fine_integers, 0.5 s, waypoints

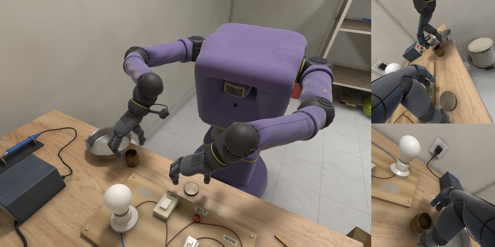R 711 -195 874, -1 -1 -100, 91 -42 0, 63, tips 17 1 105, 26 80 107, 7 80 107. L 716 20 860, -1 -1 -100, -41 91 0, 68, tips 17 2 105, 26 -82 107, 7 -82 107. Camera 1034 158 1329, -70 -35 -62, -47 88 3
71120,-19453,87419,26408,16978,-146,6287,1695,139,10548,2632,7986,10674,718,7986,10674,71574,2001,86021,6595,-30561,122,6773,1691,158,10540,2632,-8175,10654,718,-8175,10654

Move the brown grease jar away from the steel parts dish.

71473,-19714,83323,26412,16975,-140,5740,1699,293,10605,2632,7650,10672,718,7650,10672,71581,1993,86009,6594,-30559,121,6784,1698,202,10575,2632,-8196,10653,718,-8196,10653
